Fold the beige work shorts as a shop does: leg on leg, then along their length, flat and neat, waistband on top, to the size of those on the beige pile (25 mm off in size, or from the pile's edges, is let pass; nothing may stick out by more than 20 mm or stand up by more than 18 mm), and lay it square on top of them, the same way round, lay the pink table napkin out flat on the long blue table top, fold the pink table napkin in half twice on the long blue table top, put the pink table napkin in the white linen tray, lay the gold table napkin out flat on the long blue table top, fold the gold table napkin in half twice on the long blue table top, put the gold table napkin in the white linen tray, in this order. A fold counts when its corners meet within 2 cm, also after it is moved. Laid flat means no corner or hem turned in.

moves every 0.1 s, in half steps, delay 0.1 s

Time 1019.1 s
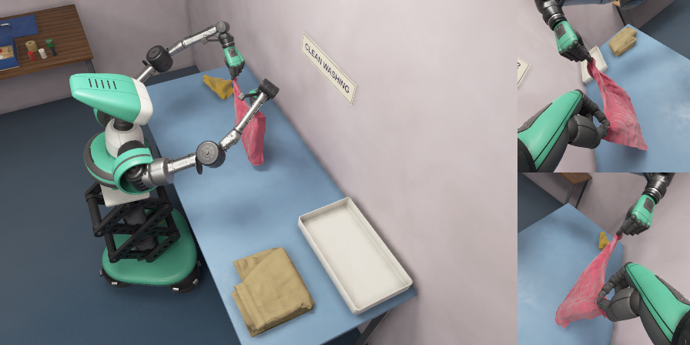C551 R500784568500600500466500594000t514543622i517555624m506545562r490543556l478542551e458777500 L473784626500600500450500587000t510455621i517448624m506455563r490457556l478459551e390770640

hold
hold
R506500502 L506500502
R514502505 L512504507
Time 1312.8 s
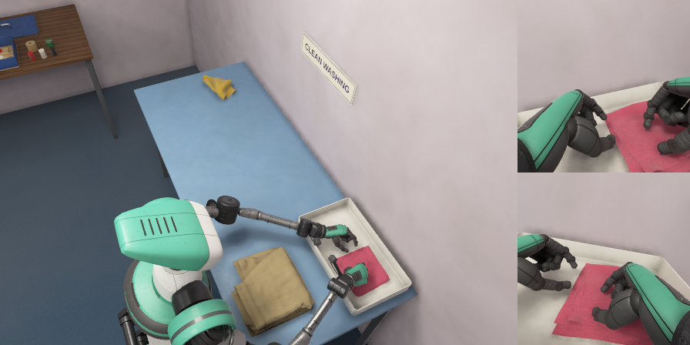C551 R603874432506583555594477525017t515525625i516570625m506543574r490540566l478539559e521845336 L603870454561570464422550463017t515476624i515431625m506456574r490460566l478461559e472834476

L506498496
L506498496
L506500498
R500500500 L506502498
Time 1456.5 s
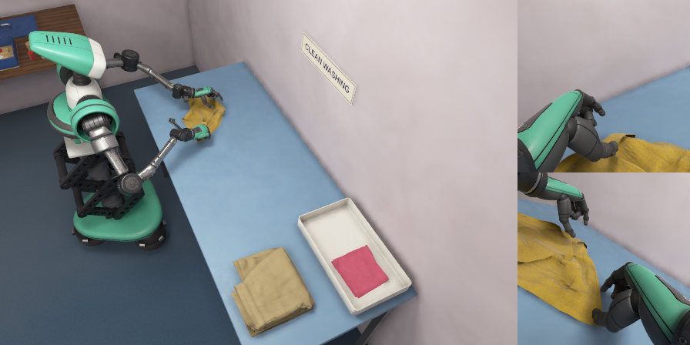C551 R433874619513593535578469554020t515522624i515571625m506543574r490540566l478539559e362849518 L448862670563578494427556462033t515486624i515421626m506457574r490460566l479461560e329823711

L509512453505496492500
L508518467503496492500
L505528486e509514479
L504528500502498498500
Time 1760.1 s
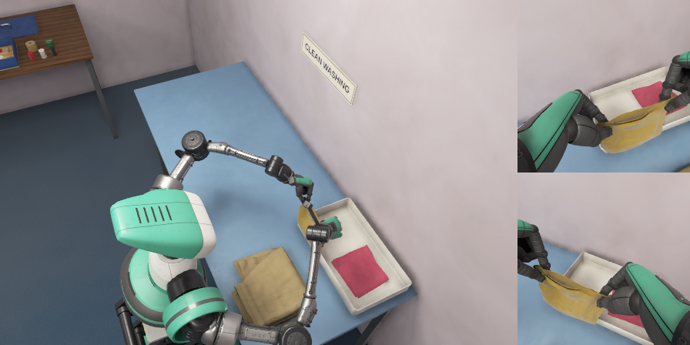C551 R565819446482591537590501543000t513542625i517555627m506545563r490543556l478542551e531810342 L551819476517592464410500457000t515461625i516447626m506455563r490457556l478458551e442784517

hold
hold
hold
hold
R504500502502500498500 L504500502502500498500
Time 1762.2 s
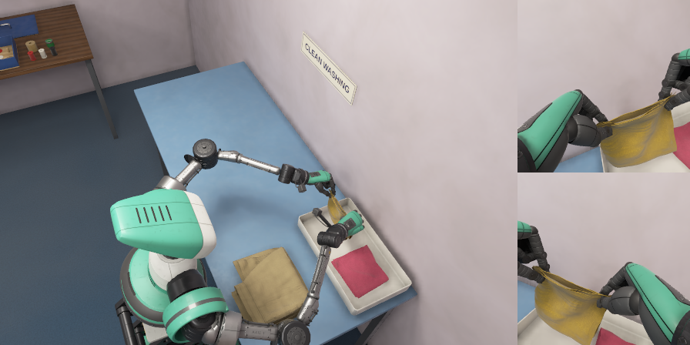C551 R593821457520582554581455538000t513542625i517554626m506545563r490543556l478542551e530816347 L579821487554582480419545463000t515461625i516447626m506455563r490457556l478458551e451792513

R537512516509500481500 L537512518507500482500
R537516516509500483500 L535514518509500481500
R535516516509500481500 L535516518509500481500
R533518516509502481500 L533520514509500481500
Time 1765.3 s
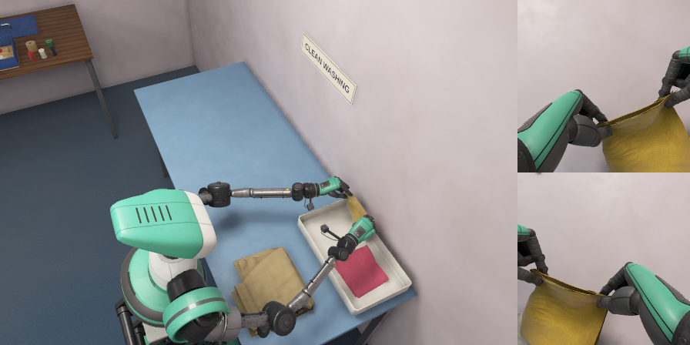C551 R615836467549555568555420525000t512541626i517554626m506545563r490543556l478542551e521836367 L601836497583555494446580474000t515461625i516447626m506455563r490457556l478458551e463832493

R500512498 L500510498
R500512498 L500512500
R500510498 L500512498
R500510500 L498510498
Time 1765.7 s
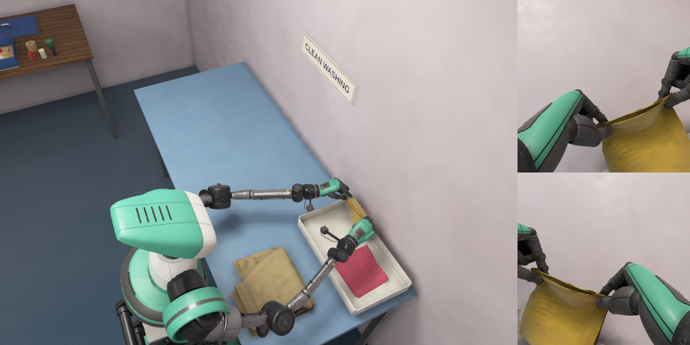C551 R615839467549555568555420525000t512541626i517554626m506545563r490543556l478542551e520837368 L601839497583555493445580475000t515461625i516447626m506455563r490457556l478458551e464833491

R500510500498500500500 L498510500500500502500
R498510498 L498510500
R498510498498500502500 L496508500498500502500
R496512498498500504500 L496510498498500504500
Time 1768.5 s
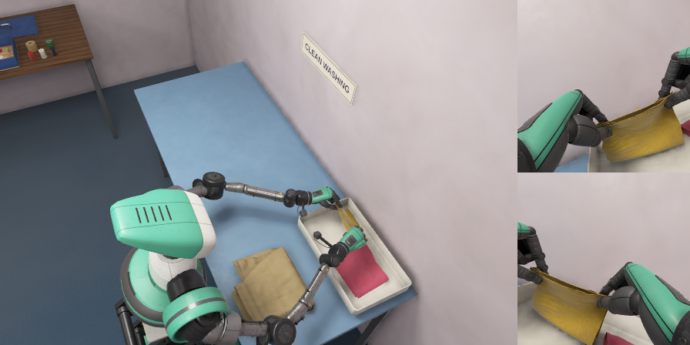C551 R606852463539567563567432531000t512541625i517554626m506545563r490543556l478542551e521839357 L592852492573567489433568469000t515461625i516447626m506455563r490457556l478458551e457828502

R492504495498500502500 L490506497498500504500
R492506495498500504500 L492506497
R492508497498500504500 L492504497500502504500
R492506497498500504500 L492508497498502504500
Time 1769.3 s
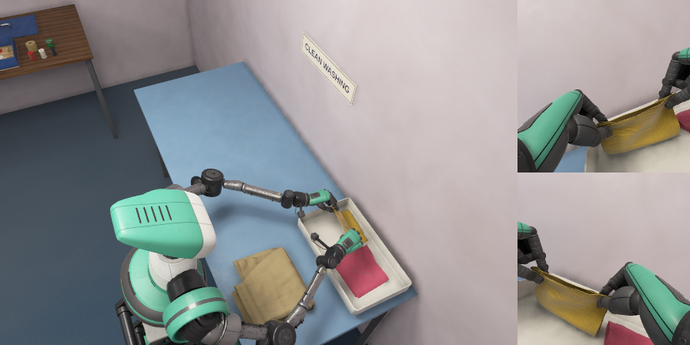C551 R602855461536570561570436532000t512542625i517554626m506545563r490543556l478542551e521839354 L588855491570571488430564468000t515461625i516447626m506455563r490457556l478458551e455827505

R492508495 L492506497498500504500
R492504495498500504500 L492506497498500504500
R492506497 L492506497
R492506497498500504500 L492504497498500502500
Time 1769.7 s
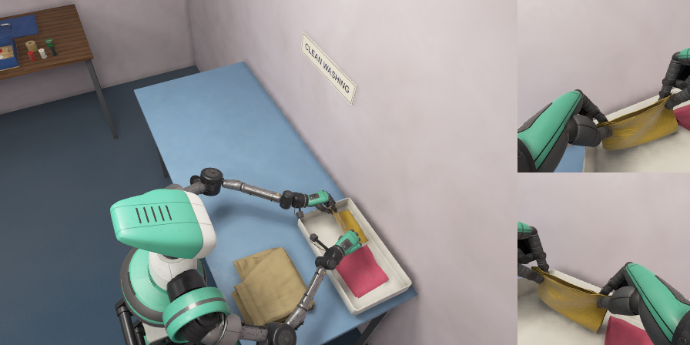C551 R600857460534572561571438533000t512542625i517554626m506545563r490543556l478542551e521839352 L587856490568572487428561467000t515461625i516447626m506455563r490457556l478458551e454826506

R492508497 L492508497498500504500
R492506497498500502500 L492506497498500504500
R492506495498500504500 L492506497498500504500
R492506495498500504500 L492506497
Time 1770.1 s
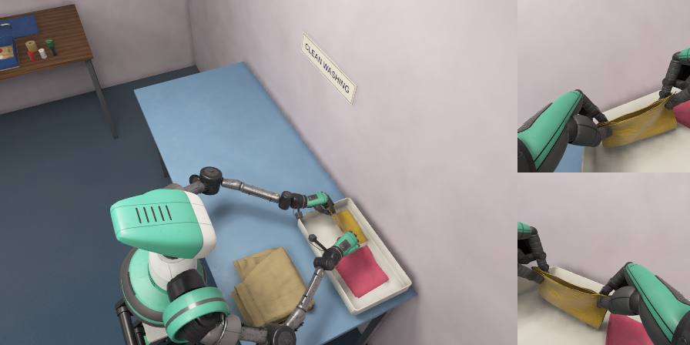C551 R599858460532573560573440534000t512542625i517554626m506545563r490543556l478542551e520839351 L585858489566574486427559466000t515461625i516447626m506455563r490457556l478458551e453826507

R494506496498500504500 L492506497498500504500
R492506497 L490508497
R492504497498500502500 L492506497498500504500
R492506495498500504500 L492508497e498490506
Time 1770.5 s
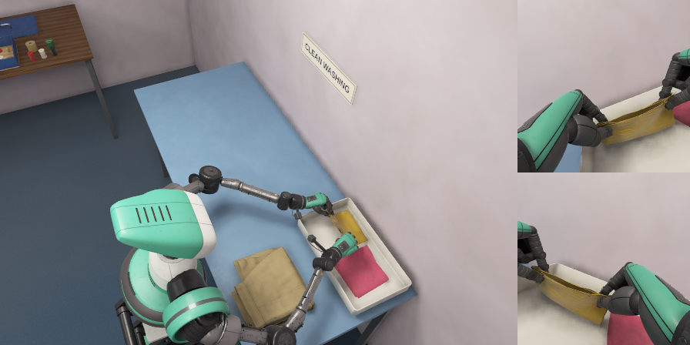C551 R597860459530575559574443535000t512542625i517554626m506545563r490543556l478542551e520839350 L583859489564575485425557466000t515461625i516447626m506455563r490457556l478458551e452825507

R494506494498500504500 L492504497498500502500e498490506
R494506496 L492506497e496496504
R494504498498500502500 L494502498498500502500e498498502
hold
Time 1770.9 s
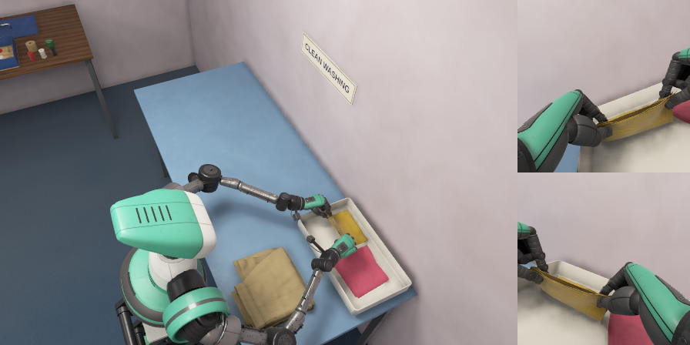C551 R596861458529576558576445535000t512542625i517554626m506545563r490543556l478542551e520839348 L582861488563576484424555465000t515461625i516447626m506455563r490457556l478458551e452824508

hold
R500500498 L500500500
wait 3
R500500500
R498502500 L498500500
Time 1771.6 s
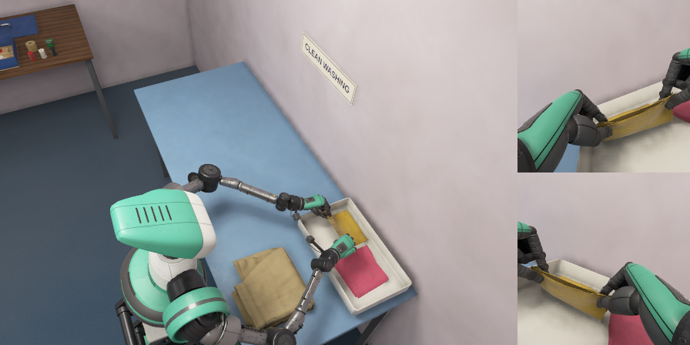C551 R595861458528577558576446536000t512542625i517554626m506545563r490543556l478542551e520839348 L581861488562577484424555465000t515461625i516447626m506455563r490457556l478458551e452824508

R496502498 L498502498500500502500
R494504498500500502500 L496504498
R494506496 L494506496
R494508496500500502500 L492508497500500502500
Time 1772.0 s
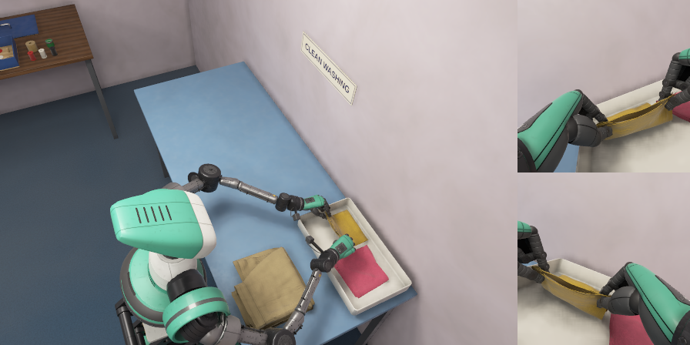C551 R595862458528577558576446536000t512542625i517554626m506545563r490543556l478542551e520840348 L581862487562577484423554465000t515461625i516447626m506455563r490457556l478458551e452824509

R494508496500500502500 L492508497
R492506497 L494508496498500502500
R492508497498500502500 L492508495
R492508497 L492508495498500502500
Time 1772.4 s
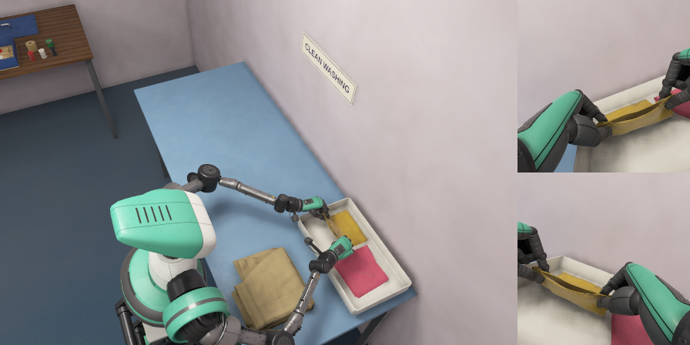C551 R593864457527577558577447536000t512542625i517554626m506545563r490543556l478542551e519841347 L579864487561578484423553465000t515461625i516447626m506455563r490457556l478458551e451825509

R492508499500500502500 L492508497
R492508497500500502500 L494508496
R492506497 L494508496
R492506497 L492506495
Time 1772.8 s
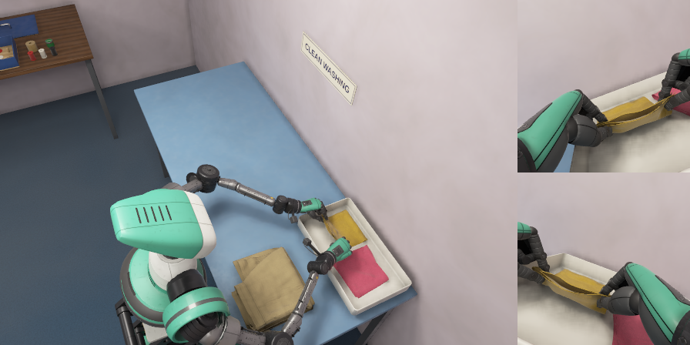C551 R591866456526578557578448536000t512542625i517554626m506545563r490543556l478542551e518842346 L578866486560578483422552464000t515461625i516447626m506455563r490457556l478458551e450826509

R492508497 L492506495
R492508497 L492506497
R492506497 L492508497
R494504496 L492506497
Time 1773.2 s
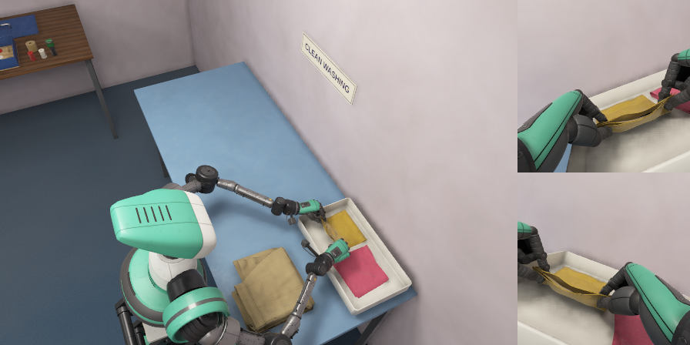C551 R590868456526578557578448536000t512542625i517554626m506545563r490543556l478542551e517843345 L576868485560578483422552464000t515461625i516447626m506455563r490457556l478458551e448827509

R494504496 L494504498
hold
hold
R500500500
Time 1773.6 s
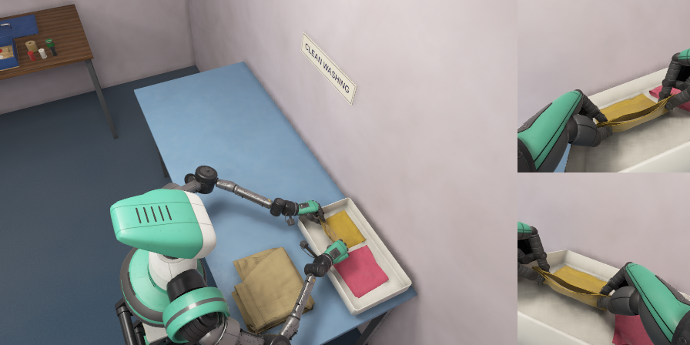C551 R589869455526578557578448536000t512542625i517554626m506545563r490543556l478542551e517844344 L575868485560578483422552464000t515461625i516447626m506455563r490457556l478458551e447828509

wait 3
L498500498
Rt507539480i508461477
Rt506531486i506468484m500500502r500499502l500500501 L500500500500500502500t503470486i506529485m500500502r500501502l501501501
Rt504512495i502486494m500499507r500497504l501499503 Lt501487495i502512495m500500506r500501504l501503503
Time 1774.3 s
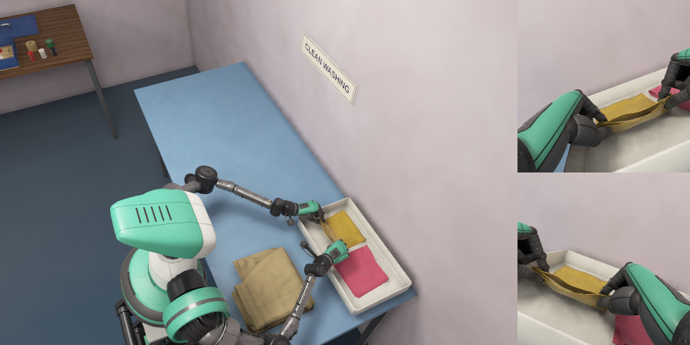C551 R589869455526578557578448536000t512542625i517554626m506545563r490543556l478542551e517844344 L575869484560578483422552464000t515461625i516447626m506455563r490457556l478458551e447828509

Rt503497499i500501499m500500508r500498508l501498507 Lt500501499i500498499m500503508r501503507l501502507
Rt503495499i500504499m500500506r500499505l500498505 Lt500503499i500495499m500501508r500502507l500501504
Rt504495499m500500505r500500503 Lm500500506r500501505l500500503
Ri499504500m500499504r500500502l500500502 Lt500503500i499496500m500500502r500499503l500500503
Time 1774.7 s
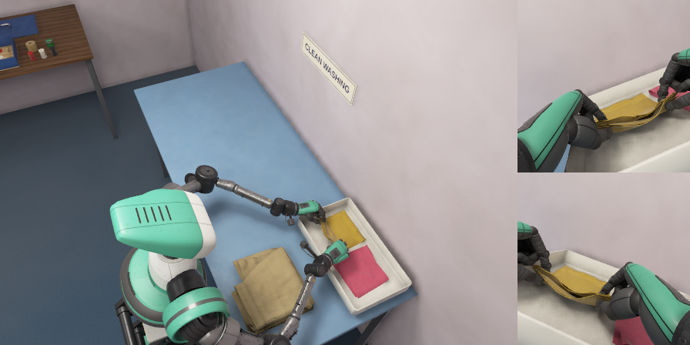C551 R589869455526578557578448536000t514538625i516556625m506544571r490541563l479539557e517844344 L575868484559579483422551464000t515463624i516444625m506457572r490460563l479460556e448827510

Rt500499500i499501500m500500502 Lt500501500i499499500m500500501r500500502
Rm500500501r500500502 Lt500497500i500501500l500501503
Rt499503499i500497499l500500501 L500502500t501493498i501506498m500500498r500500499l500501500
Rt500507498i501493498m500500498r500500499l500500499 Lt501489497i502510497m500500497r500500497l500500498
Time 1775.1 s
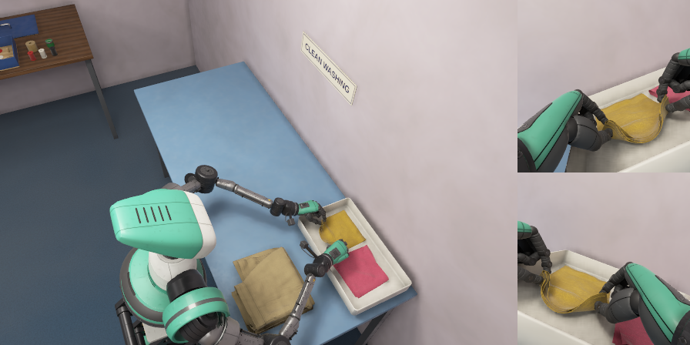C551 R589869455526578557578448536000t515536624i516558625m506544574r490540565l479539559e517844344 L575868484559579484422551464000t515463624i516443625m506457574r490460566l479461559e448827510

Rt501508498i501493498m500500497r500500497l501500497 Li501508497m500500497l501499498
Rr500500498l501500498 Lt501493498i501506498m500500498
Rt500503499i500498499 Lt500495499i500504499
Rt500498500i500502500m500500501r500500502l500500502 L498500498t500501500i500499500m500500502r500500501l500500501
Rt500492501i499508501m500500502 Lt500508501i499493501r500500502l500501503
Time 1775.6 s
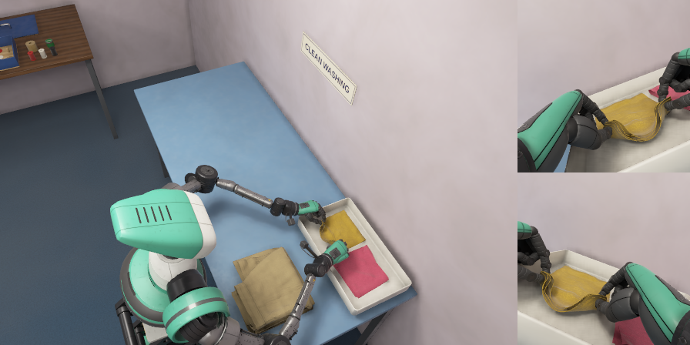C551 R589869455526578557578448536000t515539624i516555624m507544571r490540563l479539557e517844344 L575868485559579483422551464000t515461624i516445624m506457570r490460563l479460556e448827510

R498500500t500494501i499505501r500500502 Lt499505500i499496501
Rt500491501i499508501m500500502r500500502l500500502 L500502500t500509500i499491501m500500502r500500502
Rt500495500 Ll500500502
Lt500504500l499500502
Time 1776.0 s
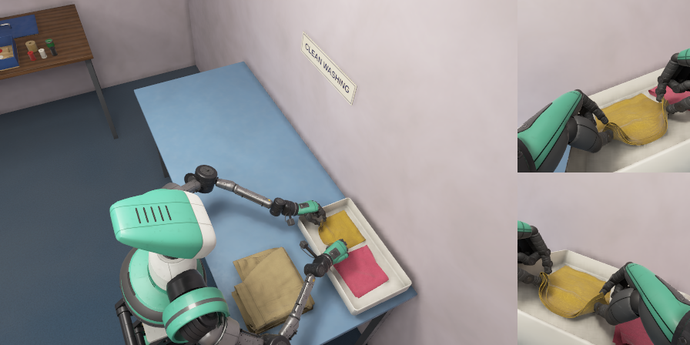C551 R588869455526578557578448536006t515532625i515561625m507544574r490540565l479539559e517844344 L575868484559579483422551464005t515468624i515439626m506457573r490460565l479461558e448827510

hold
Ll499501502
Rt500499500i500502500 Lt500501500i500499500l500501502
hold
Ll500500502
Rt500499500
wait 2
Ll500500501
hold
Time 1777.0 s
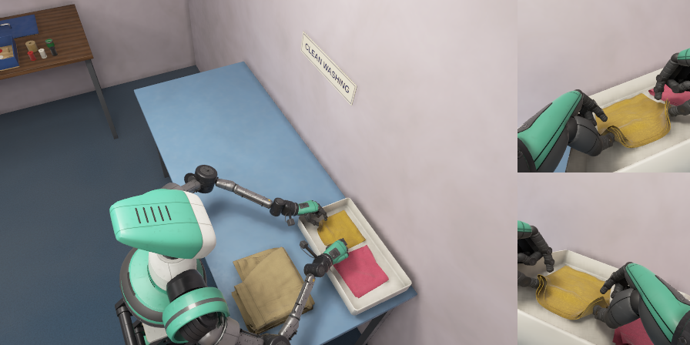C551 R588869455526578557578448536013t515527624i515566626m507544574r490540566l479539560e517844344 L574868484559579484422551464012t515472624i515434626m507457574r490460566l479461560e448827510

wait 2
L500504498
R500500500
R498500498498500502500t500499500 L498504498498500500500t500501500i500499500
R494500496 L496504496
R494498496i500501500 L494504494496500502500l500500499
R492500497498500502500 L492504495t500501500
R492498495t500499500 L490504495t500501500i499499500
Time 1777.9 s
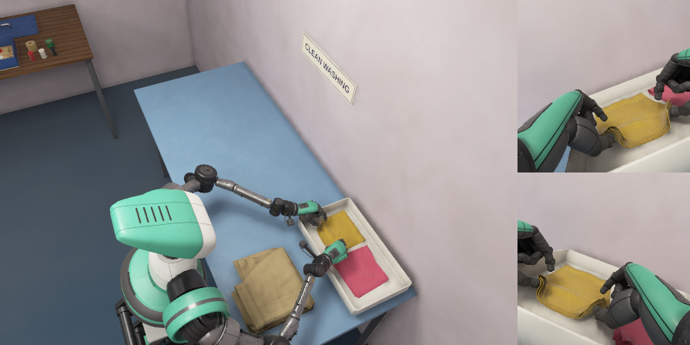C551 R587869455525579556578449536014t515527624i515567626m507544574r490540566l479539560e517844344 L574868484558579483421550464013t515473624i515433626m507457574r490460566l479461560e447827510

R490498495498500502500i500501500 L490504495498500500500
R490498495498500504500t500498500 L490504497496500502500t500501500i500498500
R490498497t500499500 L492502495
R492498497500500502500t500499500i499501500 L492502495t500501500
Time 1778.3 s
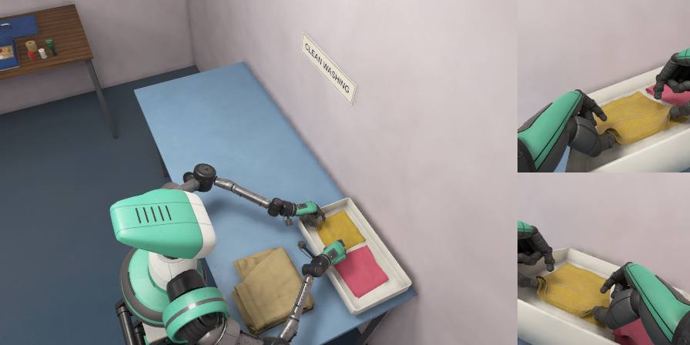C551 R585869453523580555579451537015t515526624i515568626m507544574r490540566l479539560e517843342 L572868483557580482420549464015t515474624i515432626m507457574r490460566l479461560e446826511

R492500497498500502500 L492502495498500500500l500501500
R494498496498500502500 L492502497498500502500
R496498498i500501500
R498500498 L498504498498500500500
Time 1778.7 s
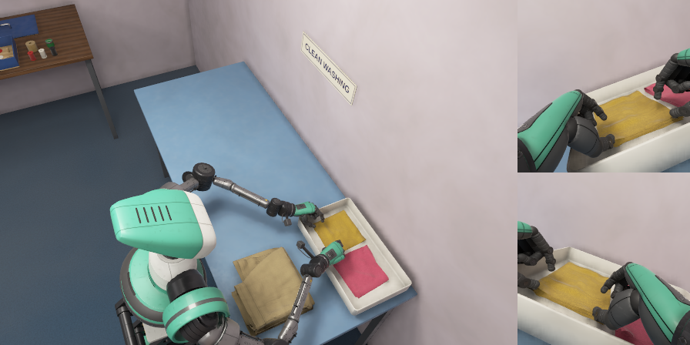C551 R583868453522581555580453537017t515525624i515568626m507544574r490540566l479539560e516843341 L570868482556581481420547463016t515475624i515431626m507457574r490460566l479461560e445826512

hold
hold
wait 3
R500496500 L498500500
R500490500 L498494500498498500500
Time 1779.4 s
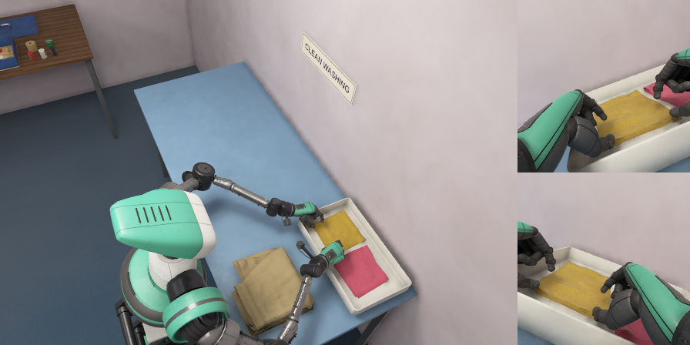C551 R583868453522581555580453537017t515525624i515569626m507544574r490540566l479539560e516843340 L570868482556581481420547463016t515475624i515431626m507457574r490460566l479461559e445826512

R500484498 L500488500
R500480498t500499500i500501500e510486493 L502480500t501501500i500499500
R502476498500500502500 L502476498e504482506
R504476498500500504500t500498500i500502500 L502474498498498502500t500503500i499498500
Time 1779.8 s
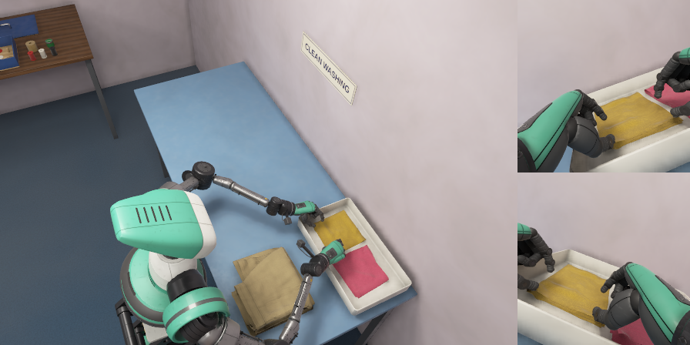C551 R583865452522581555580453537017t515525624i515569626m507544574r490540566l479539560e517842340 L570866482556581481420546462017t515475624i515431626m507457574r490460566l479461560e445825513

R510476493498500506500 L508474497498498504500t500502500
R513478491496500506500t500498500i500502500 L514478495498500506500t500502500i500498500
R519480491496500504500 L518480493496500506500
R519484491498500504500t501498500i500502500 L520482493496500504500t500502500i500498500
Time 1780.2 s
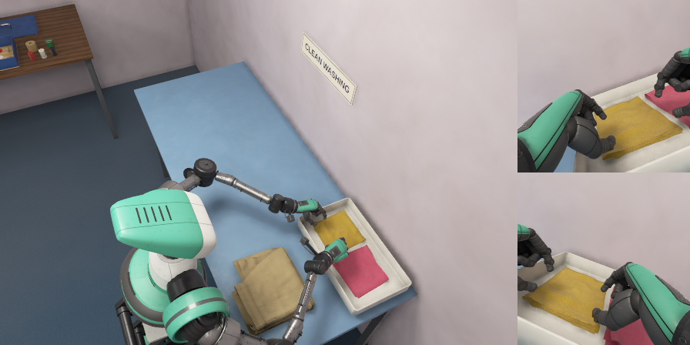C551 R585860451519582554582457538020t515523624i515571626m507544574r490540566l479539560e520838339 L572861481553582480419543461020t515478624i515429626m507457574r490460566l479461560e447820513

R519484489498500504500 L520484493498500504500
R521484489498500504500t500498500i500502500 L518484493498500504500t500502500i500498500
R521484489498500504500 L520482493498500504500
R519484491498500504500t500498500 L520484493
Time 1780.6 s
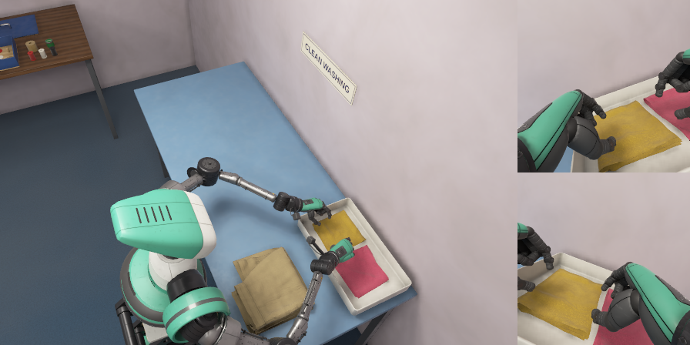C551 R590857449516584552583460538023t515521624i515573626m507544574r490540566l479539560e522834339 L576858479551583478417540460023t515479624i515427626m507457574r490460566l479461560e451817511

R517488491498500504500t500499500 L518486495498500502500t500501500
R516488493t500499500 L514490495498500504500
R512492493498500502500 L510490497
R508492495 L508492495
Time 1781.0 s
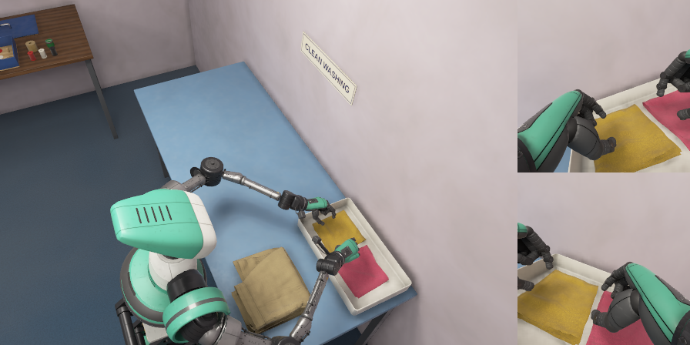C551 R593855447514584552584462539025t515520624i515574626m507544574r490540566l479539560e524831339 L579855478549584477416538460024t515480624i515426626m506457574r490460566l479461560e455814509

R504496498
hold
hold
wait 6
R498490498500500502500t500498500i500502500 L498492500500500502500t500502500i500498499
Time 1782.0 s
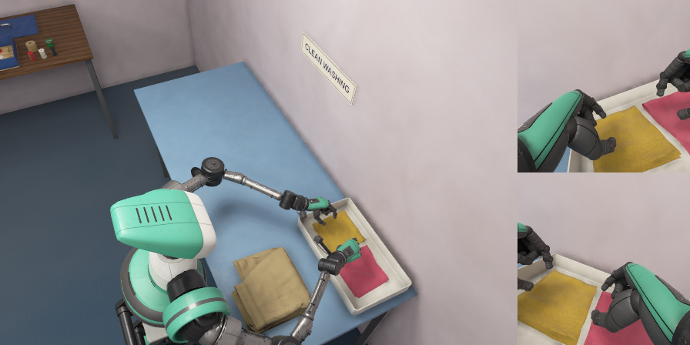C551 R594854447514585551584463539025t515520624i515574626m507544574r490540566l479539560e524830339 L580854478549584477416538460024t515480624i515426626m506457574r490460566l479461560e456814509

R498482496498500502500i500503500 L498482500498500502500
R497468492498500504500t500495500i500505500 L494468498498502504500t500505500i500494500e498470506
R493462488496500506500t500498500i500502500 L488460499498502506500t500503500i500497500e495464510
R489454483496500506500t500493500i500506500 L482452497497500508500t500508500i500493500e491462513
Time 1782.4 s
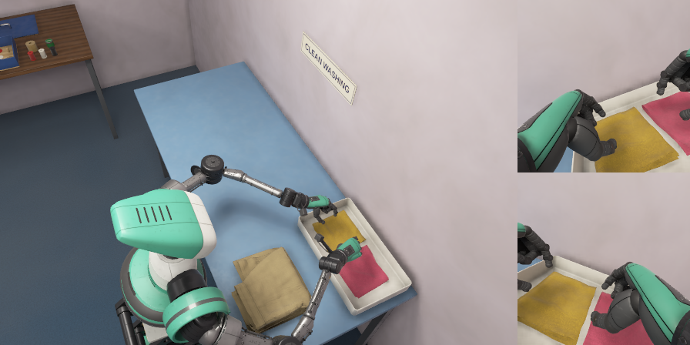C551 R594850445512585551585465539030t515516624i515578626m507544574r490540566l479539560e525828339 L579850478547585476415535460029t515483624i515422625m506457574r490460566l479461560e456811509

R482454477496500506500t500498500i500502500 L474452494497500508500t501503500i500498500e485468515
R480450475496498506500t500493500i500507500 L470448494497502508500t501507500i500493500e483468515
R476452473497498508500t500498500i500502500 L468452494497502508500t500501500i500498500l500499500e481470515
R474454472497500508500t500493500i500507500 L465456492497500508500t500506500i500494500e481472513
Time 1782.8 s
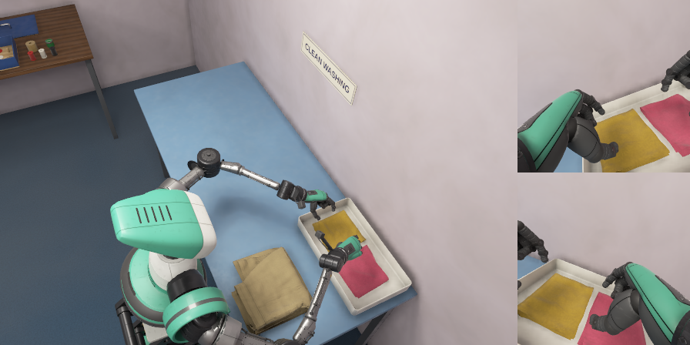C551 R591841441508587548586470540036t515512624i515581626m507544574r490540566l479539560e526824335 L574841477542587475414530460036t515488624i515418625m506457574r490460566l479461560e453804512

R474458472497500508500t500498500i500502500 L465456490496500506500t500502500i500499500
R474458470497500508500t500493500i500507500 L463456492496502506500t500507500i500494500
R470462468497500508500t500497500i500502500 L459464491497502508500t500502500i500499500
R466464468497500508500t500492500i500507500 L457464489497500508500t500506500i500494500
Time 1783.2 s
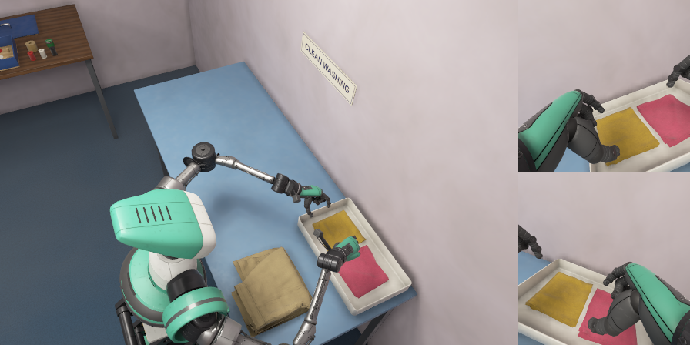C551 R585832435503588546588476540044t515507624i515587626m507544574r490540566l479539560e525819329 L567832475538588472412525459043t515493624i515413625m506457574r490460566l479461560e449799515

R466468466496498506500t500496500i500503500e494478468 L455468489497500508500t500502500i500498500
R464470466496498506500t500492500i500508500e492478468 L453470487499500508500t500507500i500493500
R462472466496500506500t500496500i500503500e490480469 L453472487499500508500t500502500i500498500
R462474466496500506500t500493500i500507499 L453472487496500506500t500506500i500494500
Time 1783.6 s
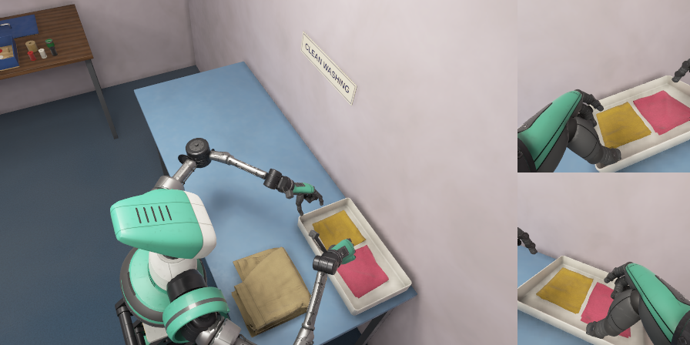C551 R576825428498590544589481541057t515498624i515596626m507544574r490540566l479539560e524815323 L556825472532590471411518459053t515500624i515407625m506457574r490460566l479461560e444795518

R462476466496500506500t500496500i500503499 L451476487496500506500t500502500i500498500
R462476466496500506500t500495500i500505499 L451476485496500506500t500507500i500493500
R460476465496500506500 L451476485498502506500t500502500i500498500e471482510
R460476465498498506500t500497499i500504499 L451476485498502504500t500506499i500494499
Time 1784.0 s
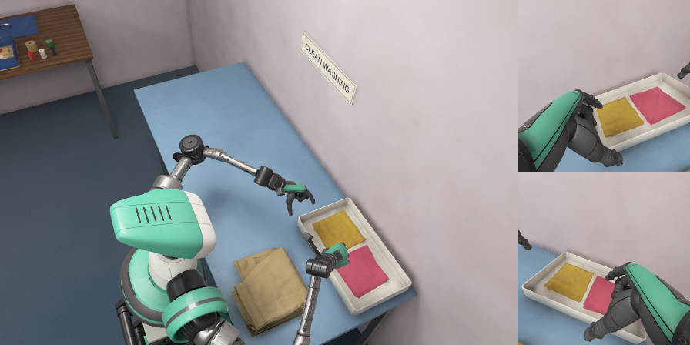C551 R568820420495591542590486541066t514492624i515601625m507544574r490540566l479539560e521812316 L545820470529590468410514458063t515506625i515400625m506457574r490460566l479461560e438793520

R460476467498498506500t500499500i500502500 L451478487498500506500t500503499i500498499
R464480470t500497499i500503499 L457480487496500506500t500505499i500494498
R470484474498500504500t501500500i500499500 L463482488t500502500i500498500
R477488479498500504500t500498499i500502499 L471488492t500503499i500497499
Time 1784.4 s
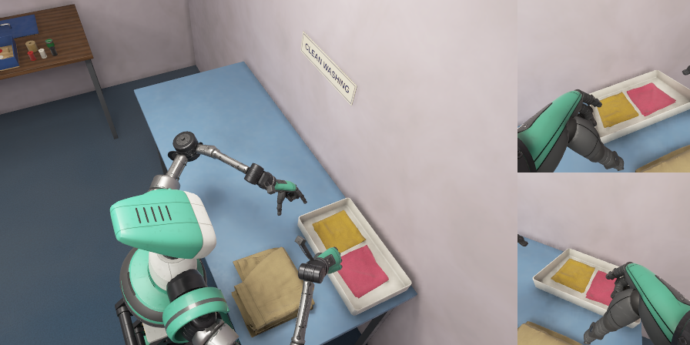C551 R560815413492591541590489542070t515489623i515603625m507544574r490540566l479539560e517809309 L536815467526591467410510458069t515511623i515396624m506457574r490460566l479461560e432790522

R483490485t500499500 L480492495500500502500
R492494493498500502500 L490496497
L496498498
hold
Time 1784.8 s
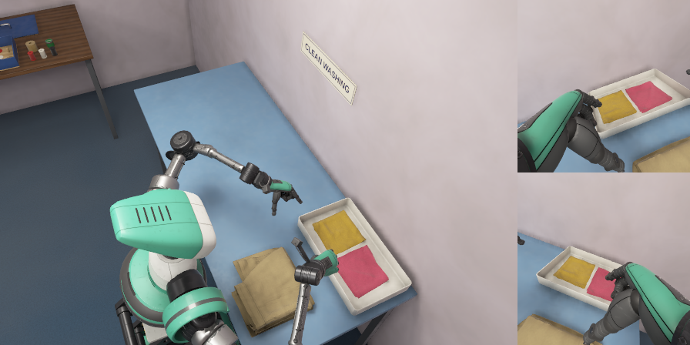C551 R557814411490591540591491542070t515488623i515601625m507544574r490540566l479539560e515807307 L532814466525591467410509458071t515512623i515397625m506457574r490460566l479461560e430790523

hold
hold
hold
hold
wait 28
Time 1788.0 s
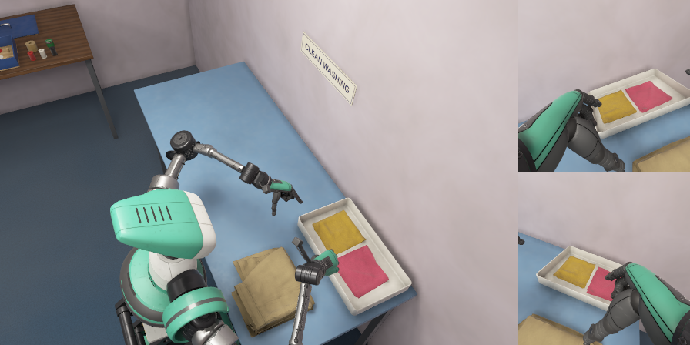C551 R557814411490591540591492542070t515488623i515601625m507544574r490540566l479539560e516807307 L532814466525591467410509458071t515513623i515396624m506457574r490460566l479461560e430790523

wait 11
B498500500
B490500500
B478500499
R492496497 L494496496500500500500 B465500499
L488492495 B454500499
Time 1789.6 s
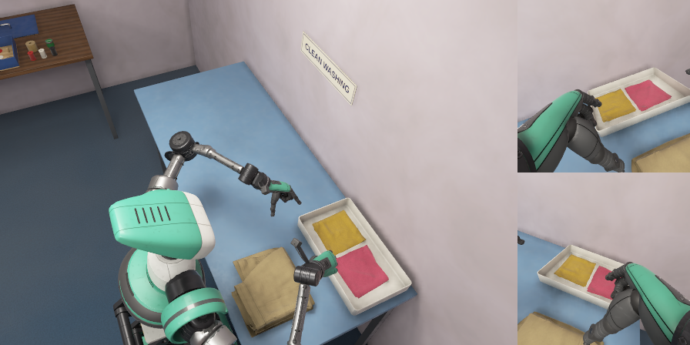C551 R555815410489591540591492542070t515488623i515601625m507544574r490540566l479539560e512808305 L529815465524591466409509458071t515513623i515396624m506457574r490460566l479461560e426790521

B445500499
B439501498
B435501498
B434501498
